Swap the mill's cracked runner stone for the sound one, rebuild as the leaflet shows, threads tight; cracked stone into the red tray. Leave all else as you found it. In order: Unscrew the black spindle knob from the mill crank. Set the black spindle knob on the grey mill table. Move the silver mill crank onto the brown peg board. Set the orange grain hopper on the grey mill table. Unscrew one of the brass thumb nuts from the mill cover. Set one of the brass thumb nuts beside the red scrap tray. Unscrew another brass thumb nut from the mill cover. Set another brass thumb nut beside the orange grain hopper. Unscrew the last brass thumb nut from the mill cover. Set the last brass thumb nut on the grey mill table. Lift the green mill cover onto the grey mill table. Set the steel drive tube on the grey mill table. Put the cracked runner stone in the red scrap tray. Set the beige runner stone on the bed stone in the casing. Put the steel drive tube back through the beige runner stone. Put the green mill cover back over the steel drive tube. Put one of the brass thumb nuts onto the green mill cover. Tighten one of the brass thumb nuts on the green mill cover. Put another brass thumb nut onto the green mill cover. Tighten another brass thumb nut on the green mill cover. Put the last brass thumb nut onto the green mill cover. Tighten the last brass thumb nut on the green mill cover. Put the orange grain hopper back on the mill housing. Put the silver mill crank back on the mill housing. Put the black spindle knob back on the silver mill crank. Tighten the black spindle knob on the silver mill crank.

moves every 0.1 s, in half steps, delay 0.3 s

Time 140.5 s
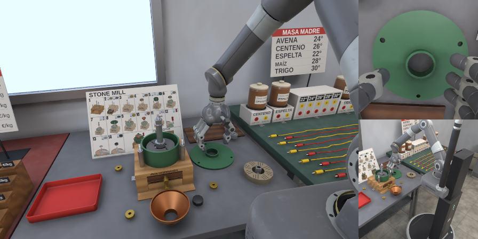C527 R537615424498600500402498480098t500439678i530566679m500560680r470566680e577478363

Rt500489497i500518487m500508498r500517489
Rt500496498i500510492
Rt500498499r500506496
R500494500i500504497r500505497
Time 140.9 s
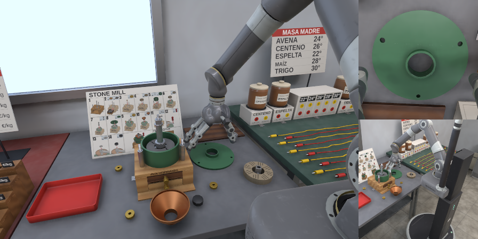C527 R537615424498600500402498480152t500410677i530618663m500590678r470615664e577478363

R499478498i500504496r500504497
R495454497t500507500m500493500
R488430495t500513500i500501499m500488500
R481414492m500488500
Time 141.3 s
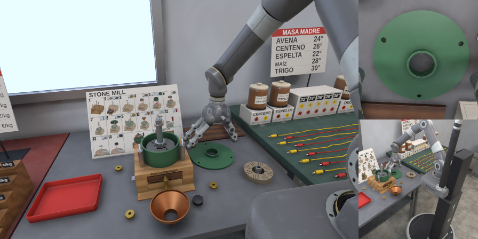C527 R537614424498600500402498480152t500407676i530624658m500590678r470623658e577477362

R473406486t500510499m500489499
R465404482t500508500m500489500
R457406479t500507500m500489500
R450410476498500501500t500507500m500488500
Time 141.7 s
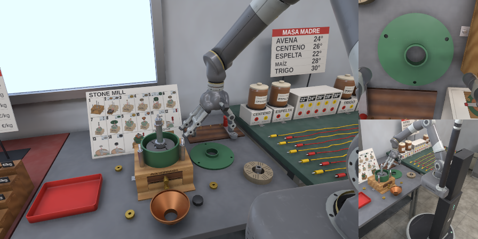C527 R533596422498600501402498480133t500420676i530622659m500576678r470623659e577469353

R449412475t500507500m500488500
R449414475t500507500m500488500
R449422475t500508500m500488500
R446436475498500501500t500508500m500488500
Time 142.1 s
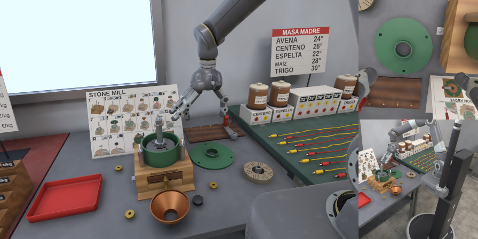C527 R523575417497600501402498480111t500428676i530623659m500562678r470623659e574462343

R436458469497500503500t500509500m500488500
R426474463t500509500m500488500
R413488457498500501500t500510500m500488500
R409494455t500510500m500488500
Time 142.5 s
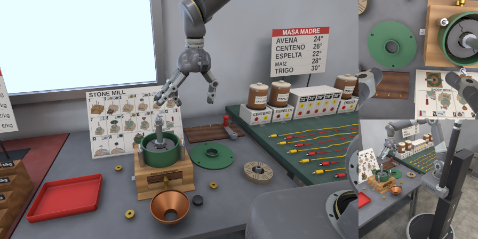C527 R510561410496600500402497480089t500436676i530623659m500548678r470623659e570459337

R412498456t500510500m500488500
R424502464500500503500t500511500m500489500
R449510475t500511500m500495500
R473514486t500512500m500496500
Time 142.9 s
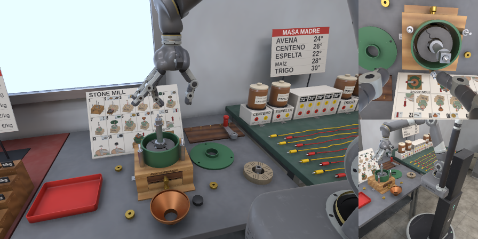C527 R491559401496600499402496480064t500447676i530623659m500534678r470623659e563460338

R488508495t500512500
Rt500513500
Rt500506499m500497499
Rt500513496i500499500m500480493r500499500
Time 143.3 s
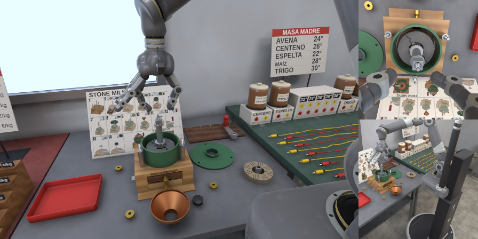C527 R483561397495600499402495480045t500459676i530623659m500528678r470623659e560461339

Rt500506499i500502498m500499500r500502498
R502504499t500512497i500500499m500486495r500501499
R502516499t500500501i500503497m500510503r500505496
R500530500i500505496m500508502
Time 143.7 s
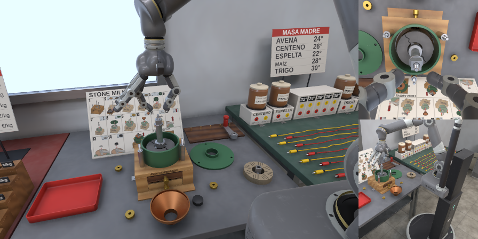C527 R483561397495600499402495480022t500471674i530620661m500516675r470620661e560461339

R500542500i500505496r500504496
R500542500t500498501
R500532500i500504496
R502520499i500502498
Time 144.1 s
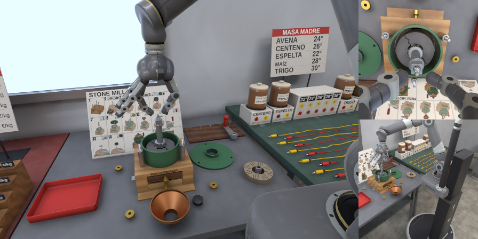C527 R483568397495600499402495480029t500472675i530621660m500525677r470624658e559463341

hold
hold
hold
Rt500507500m500493500
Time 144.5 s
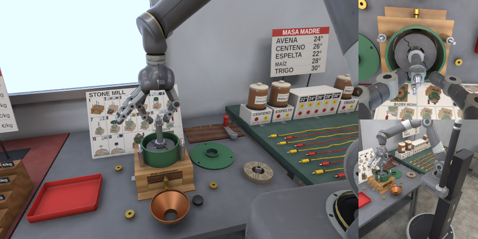C527 R483572397495600499402495480032t500471675i530624657m500526678r470625657e559464342

Rt500502499m500496499
Rt500514495i500496504m500478492r500495504
Rt500504500i500500499m500496500r500501500
Rt500502501i500501499m500503502
R500500500t500507498i500499500m500487496r500500501
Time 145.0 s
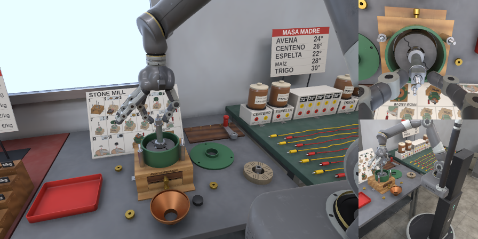C527 R483572397495600499402495480025t500474675i530624657m500522678r470625657e559464342

Rt500522490i500495505m500463480r500493506
Rt500535480i500493506m500448464
Rt500534481i500492506m500452466r500490508
Rt500535481i500491507m500451466r500494505
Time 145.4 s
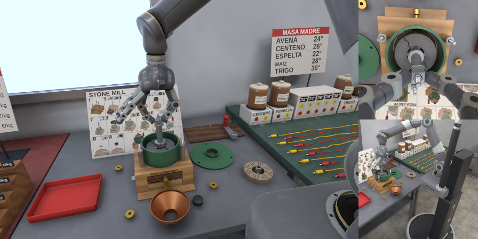C527 R483572397495600499402495480017t500478675i530624657m500519677r470625657e559464342

Ri500494504r500496503
Ri500498502r500498501
Rt500534482r500498501
hold
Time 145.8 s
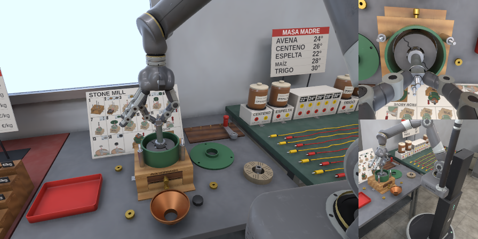C527 R483573397495600499402495480013t500480674i530610669m500516676r470611668e559464342

Ri500500499m500451467r500496502
R500496500t500533482i500498501r500495503
Ri500496502r500494503
Ri500493504r500494503
